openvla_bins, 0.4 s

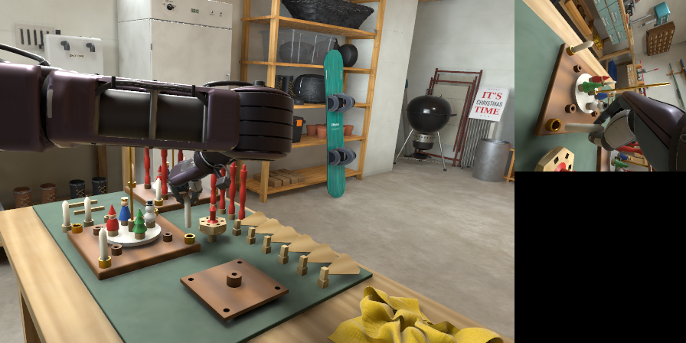R -157 63 853, -5 70 71, -100 -5 -2, 3, tips 13 27 104, 14 48 106, 5 37 55, -9 35 49, -18 34 44. Base. Camera 422, 6 -96 -26

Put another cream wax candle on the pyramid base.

131 136 123 129 130 127 0 128 128 128 128 128 128 128 128 128 128 128 128 128 128 128 128 128 128
